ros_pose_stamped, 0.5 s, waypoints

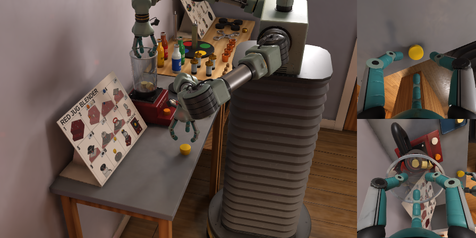R 594 22 315, 0 0 -100, -57 82 0, 42, tips 0 -29 147, 25 15 147, -25 15 146. L 348 273 90, 0 0 -100, 0 -100 0, 64, tips 0 40 146, 35 -20 147, -34 -20 146. Base. Camera 57 1598 1084, 20 -81 -56, -97 -23 0
right_pose: {position: {x: 0.5936, y: 0.0221, z: 0.3150}, orientation: {x: -0.301, y: 0.954, z: 0.001, w: 0.001}}
right_gripper: {position: 0.0419}
right_thumb: {thumb_x: 0.0000, thumb_y: -0.0289, thumb_z: 0.1468}
right_index: {index_x: 0.0255, index_y: 0.0145, index_z: 0.1469}
right_middle: {middle_x: -0.0247, middle_y: 0.0147, middle_z: 0.1463}
left_pose: {position: {x: 0.3483, y: 0.2732, z: 0.0898}, orientation: {x: -1.000, y: -0.002, z: 0.002, w: 0.000}}
left_gripper: {position: 0.0639}
left_thumb: {thumb_x: 0.0000, thumb_y: 0.0400, thumb_z: 0.1460}
left_index: {index_x: 0.0348, index_y: -0.0205, index_z: 0.1469}
left_middle: {middle_x: -0.0342, middle_y: -0.0195, middle_z: 0.1461}
base: {forward: 0.0000, left: 0.0000, turn_left: 0.000}

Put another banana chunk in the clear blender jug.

right_pose: {position: {x: 0.5283, y: 0.0057, z: 0.3489}, orientation: {x: -0.302, y: 0.953, z: 0.001, w: 0.001}}
right_gripper: {position: 0.0474}
right_thumb: {thumb_x: 0.0000, thumb_y: -0.0319, thumb_z: 0.1468}
right_index: {index_x: 0.0275, index_y: 0.0155, index_z: 0.1469}
right_middle: {middle_x: -0.0277, middle_y: 0.0157, middle_z: 0.1463}
left_pose: {position: {x: 0.3483, y: 0.2734, z: 0.0898}, orientation: {x: -1.000, y: -0.002, z: 0.002, w: 0.000}}
left_gripper: {position: 0.0636}
left_thumb: {thumb_x: 0.0000, thumb_y: 0.0395, thumb_z: 0.1458}
left_index: {index_x: 0.0342, index_y: -0.0204, index_z: 0.1461}
left_middle: {middle_x: -0.0345, middle_y: -0.0197, middle_z: 0.1462}
base: {forward: 0.0001, left: 0.0000, turn_left: 0.000}
